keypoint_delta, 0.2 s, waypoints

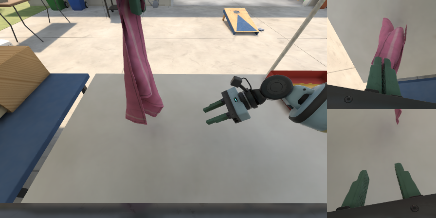R 169 392 296, -75 66 2, 0 -3 100, 44. L -49 62 308, 1 97 23, -55 20 -81, 3. Base. Head 0 50. Camera 530, 0 77 64, 100 0 0

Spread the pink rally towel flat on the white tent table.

R496511493488484497488486497 L502494499502499505496501498
